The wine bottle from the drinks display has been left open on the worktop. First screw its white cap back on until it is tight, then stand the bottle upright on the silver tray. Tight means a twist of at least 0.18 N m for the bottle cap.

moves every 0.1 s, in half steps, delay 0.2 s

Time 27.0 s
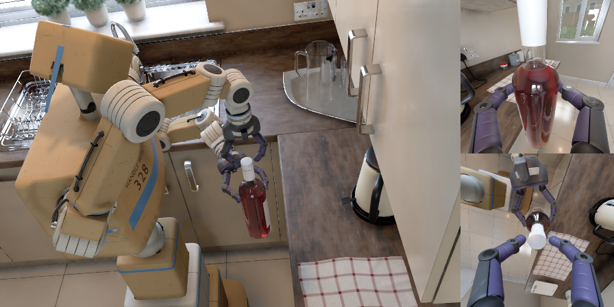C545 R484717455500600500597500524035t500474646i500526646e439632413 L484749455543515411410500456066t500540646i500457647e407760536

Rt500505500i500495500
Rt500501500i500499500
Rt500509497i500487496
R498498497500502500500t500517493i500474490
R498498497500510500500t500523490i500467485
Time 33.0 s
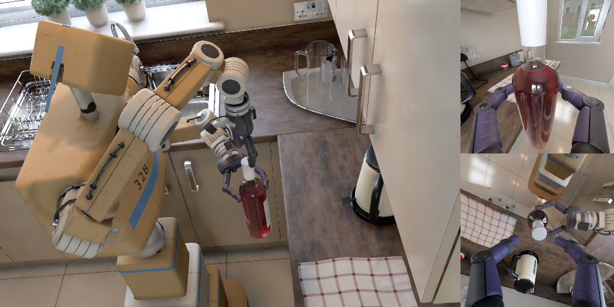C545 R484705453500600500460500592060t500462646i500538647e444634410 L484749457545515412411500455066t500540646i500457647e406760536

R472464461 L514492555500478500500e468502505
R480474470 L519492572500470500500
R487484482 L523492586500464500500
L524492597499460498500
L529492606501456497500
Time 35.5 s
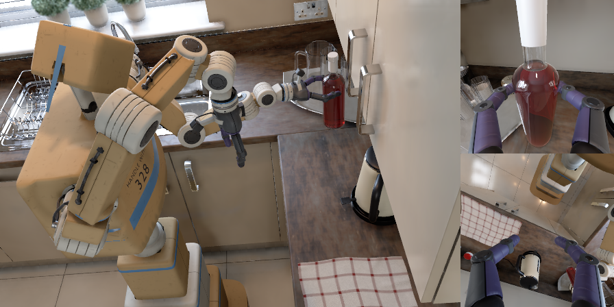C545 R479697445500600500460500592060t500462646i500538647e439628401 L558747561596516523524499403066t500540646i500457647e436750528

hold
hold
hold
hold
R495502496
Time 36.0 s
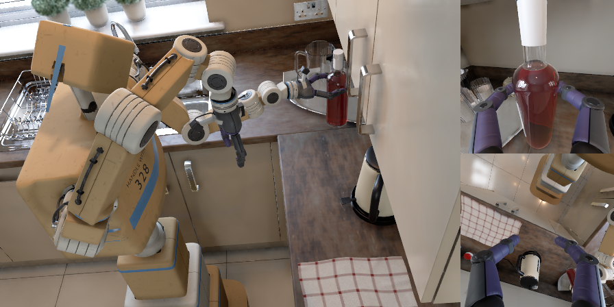C545 R479697445500600500460500592060t500462646i500538647e439628401 L560746562596515525525500403066t500540646i500457647e438749528

R495508496e507516508 Le510504501
R495512496e508524509 Le510510501
R496516498e506528510 Le510514501
R496520498e505528509 L496488498e513514502
R495524496e507532508 L496488498e513518502
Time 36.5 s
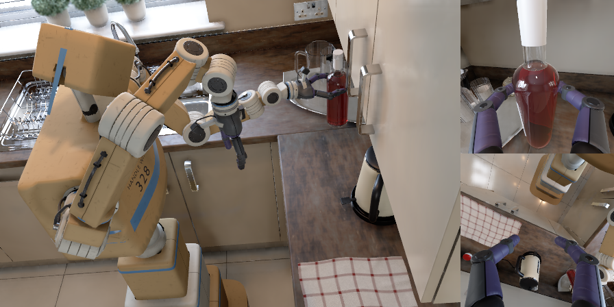C545 R479700445500600500461500592060t500462646i500538647e440632401 L560746562596515524525500403066t500540646i500457647e439751528

R495528496e507536508 Le514520501
R495532496e507540508 Le515524503
R495534496e507542508 Le515526503
R494536497e507546508 Le517528502
R494538497e507548508 Le520528502
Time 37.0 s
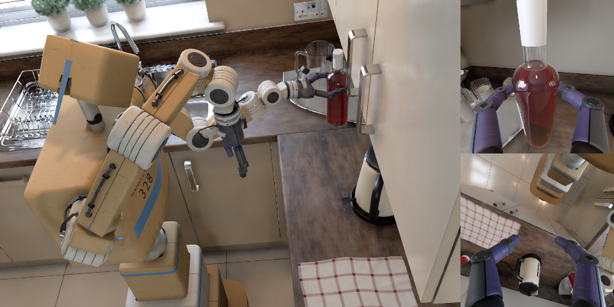C545 R479709445500600500460500592060t500462646i500538647e441641401 L560746562596515524525500403066t500540646i500457647e441758528

R495540496e507550508 Le520528502
R496542498e507550508 Le521526504
R496542498e509548507 Le519526505
R495542496e510548506 Le519524505
R495544496e511550503 Le521524504
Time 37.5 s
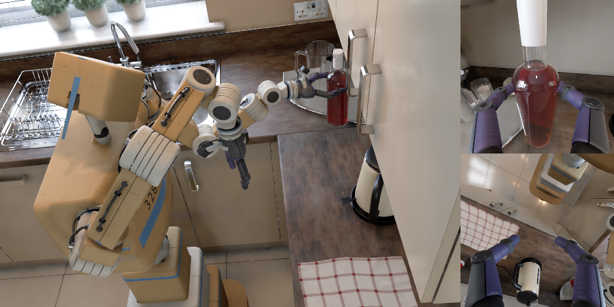C545 R479720445500600500460500592060t500462646i500538647e443653402 L560746562596516524525500403066t500540646i500457647e445767529

R495542496e507546505 Le521522504
R495542496e505544504 Le521522504
R495540496e503544505 Le522522506
R495536496e501544506 Le522522506
R496534498e501542509 Le522522506
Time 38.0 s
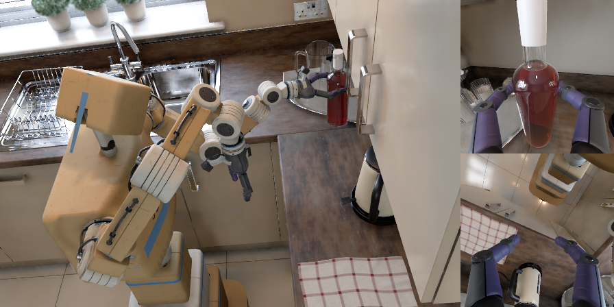C545 R479732445500600500460500592060t500462646i500538647e444665401 L560746562596515524525500403066t500540646i500457647e449774529

R496532498e499540510 Le522520506
R495530496e498536508 Le520518507
R495526496e500532507 Le517514506
R495522496e504526507 L496492498e514508504
R495518499e504522507 Le511506503
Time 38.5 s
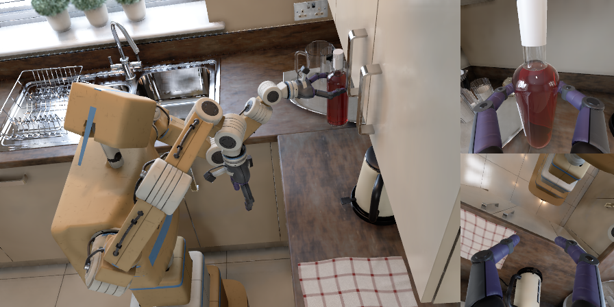C545 R479741445500600500460500592060t500462646i500538647e444675401 L560746562596515524525500403066t500540646i500457647e454780531

R496514498e503518505
R495508496e503514505
R495504496e503510505
hold
hold
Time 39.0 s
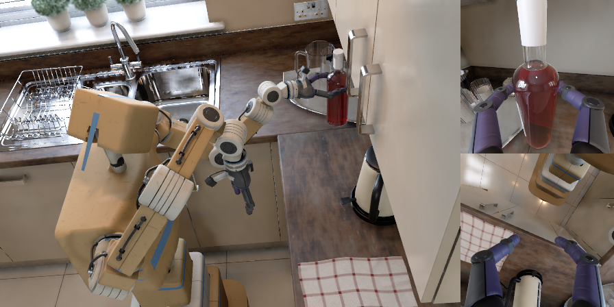C545 R479745445500600500460500592060t500462646i500538647e444678401 L560746562596515524525500403066t500540646i500457647e455782531

hold
L501492502
L504492507
L513492518499498498500
L523494528
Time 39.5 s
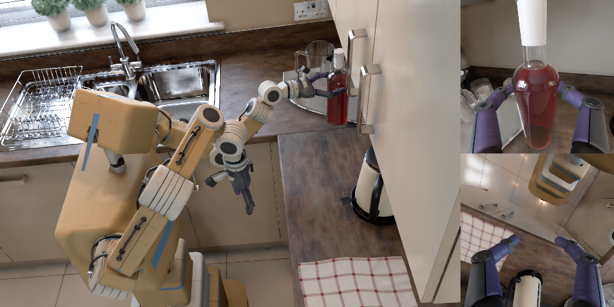C545 R479745445500600500460500592060t500462646i500538647e444679401 L561746563596515524525500403066t500540646i500457647e456781531

L532494539502496499500
L538494549502496499500
L542494556500496500500
L546494559500496500500
L547494560502494499500
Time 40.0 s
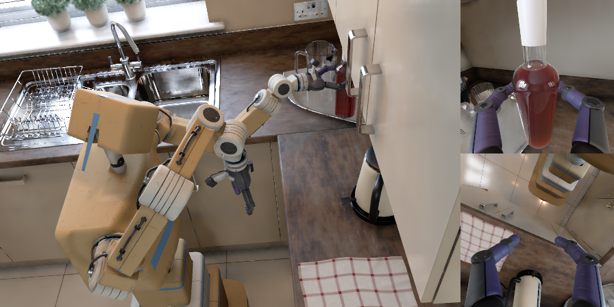C545 R479745445500600500460500592060t500462646i500538647e444679401 L571747575595516527528499404066t500540646i500457647e461773536

L545494557
L538502552501496497500
L529510541499496498500
L514526524
L501534509
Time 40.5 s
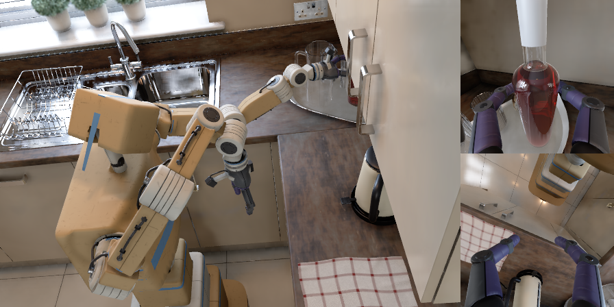C545 R479745445500600500460500592060t500462646i500538647e444678401 L584750591594515531532499405066t500540646i500457647e467756546

L496536500
L495528499
L494522497
L491516496
L491508496
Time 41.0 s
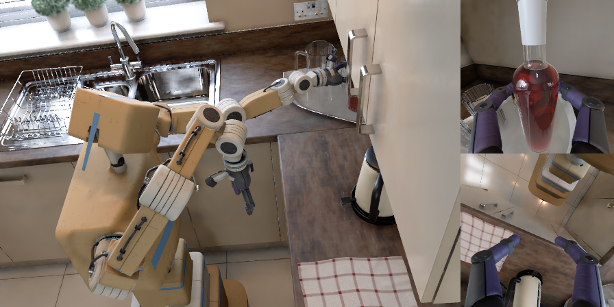C545 R479745445500600500460500592060t500462646i500538647e444678401 L586760592594515532532499405066t500540646i500457647e467756548

L490506494
L490504494
L493502495
hold
L493502495501500502500
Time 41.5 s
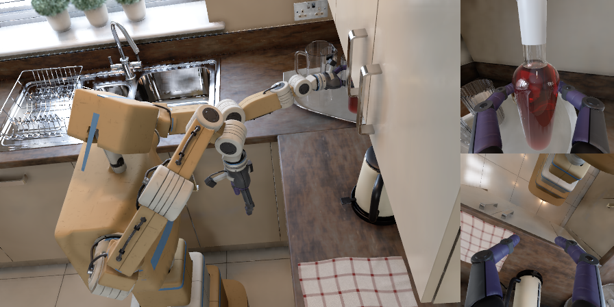C545 R478745445500600500460500592060t500462646i500538647e444679401 L585762593594514532532499405066t500540646i500457647e466756548

hold
hold
L495504496t500481497i500529494
Lt500494499i500510499
Lt500501500i500499500
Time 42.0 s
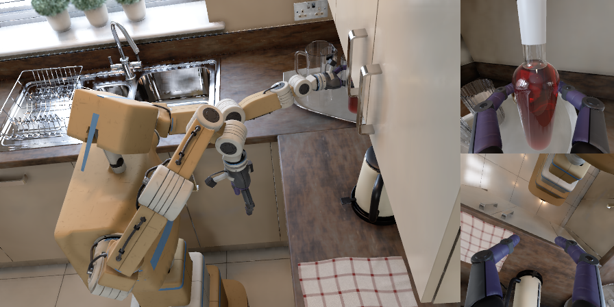C545 R479745445500600500460500592060t500462646i500538647e444679401 L585762593594514532532499405066t500540646i500457647e467756548

Lt500503500i500497500
Lt500505500i500496500
Lt500519500i500484500
Li500484500
Li500490500
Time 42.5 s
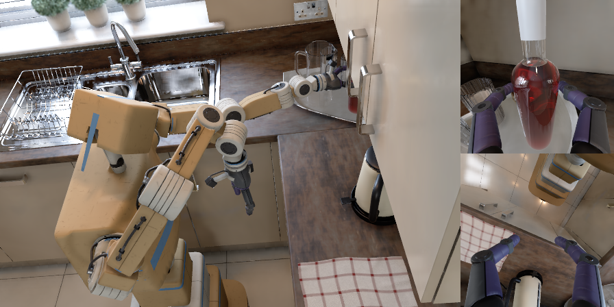C545 R479745445500600500460500592060t500462646i500538647e444679401 L586763593594515532532500405082t500549646i500450647e467756548

hold
hold
hold
hold
hold
hold
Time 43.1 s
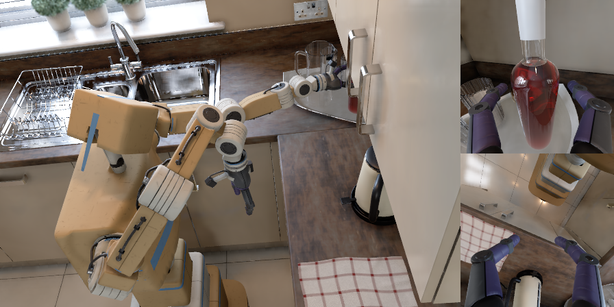C545 R479745445500600500460500592060t500462646i500538647e444679401 L586763592594515532532500405104t500561646i500440647e467756548

hold
L484492493
L473490490
L459486485
L447484480
L442484481e470562485
L441484479
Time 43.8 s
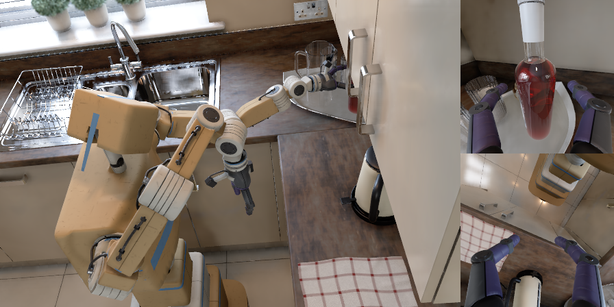C545 R479745445500600500460500592060t500462646i500538647e444679401 L578762590594515532532500405104t500561646i500440647e462769544

L436480475
L428478473
L429478474
L436482477
L450486483
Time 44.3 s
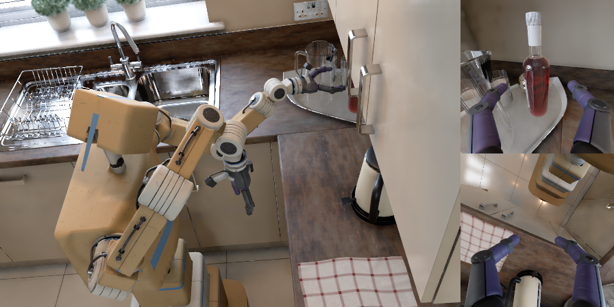C545 R479745445500600500460500592060t500462646i500538647e444679402 L560757584594515532532500405104t500561646i500440647e453784538

L472490488
L487492494
hold
hold
hold
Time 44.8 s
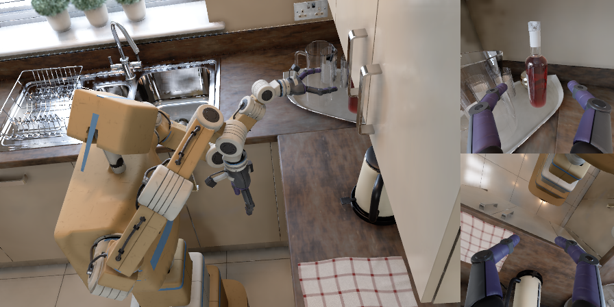C545 R479745445500600500460500592060t500462646i500538647e444679402 L553756581594515532532500405104t500561646i500440647e450787536

hold
hold
hold
hold
hold
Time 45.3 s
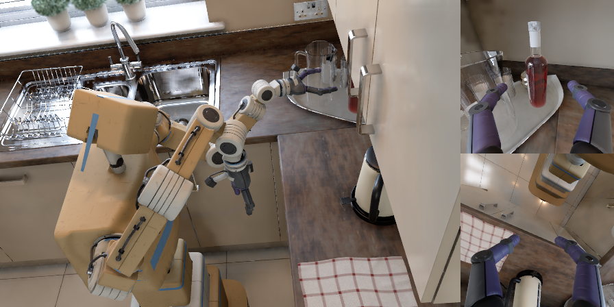C545 R479745445500600500460500592060t500462646i500538647e444679402 L553756581594515532532500405104t500561646i500440647e450787536

hold
hold
hold
hold
hold
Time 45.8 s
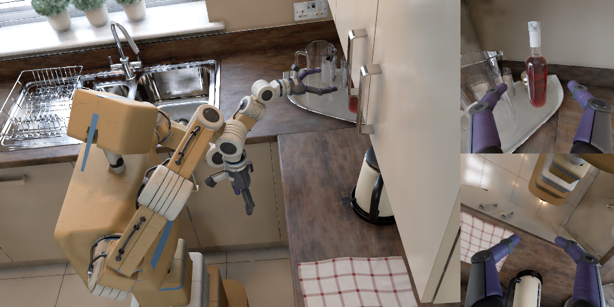C545 R479745445500600500460500592060t500462646i500538647e444679402 L553756581594515532532500405104t500561646i500440647e450787536

done
